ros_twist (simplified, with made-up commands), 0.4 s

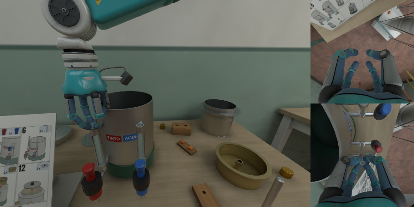R 447 -44 252, -1 2 -100, -34 94 2, 9, tips 0 -11 123, 12 0 123, 0 12 123, -11 0 123. L 354 352 332, 0 -1 -100, -10 -100 1, 30, tips 0 22 123, 22 0 123, 0 -22 123, -22 0 123. Base. Camera 156 -47 396, 80 -48 -35, -51 -86 0

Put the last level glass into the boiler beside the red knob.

right_twist: {linear: {x: 0.000, y: 0.000, z: 0.000}, angular: {x: 0.00, y: 0.00, z: 0.00}}
right_gripper: {position: 0.023}
right_thumb: {thumb_x: 0.000, thumb_y: -0.020, thumb_z: 0.002}
right_index: {index_x: 0.019, index_y: 0.000, index_z: 0.002}
right_middle: {middle_x: 0.000, middle_y: 0.019, middle_z: 0.001}
right_ring: {ring_x: -0.021, ring_y: 0.000, ring_z: 0.002}
left_twist: {linear: {x: 0.000, y: 0.000, z: 0.000}, angular: {x: 0.00, y: 0.00, z: 0.00}}
left_gripper: {position: 0.030}
left_thumb: {thumb_x: 0.000, thumb_y: 0.000, thumb_z: 0.000}
left_index: {index_x: 0.000, index_y: 0.000, index_z: 0.000}
left_middle: {middle_x: 0.000, middle_y: 0.000, middle_z: 0.000}
left_ring: {ring_x: 0.000, ring_y: 0.000, ring_z: 0.000}
cmd_vel: {linear: {x: 0.000, y: 0.000}, angular: {z: 0.000}}
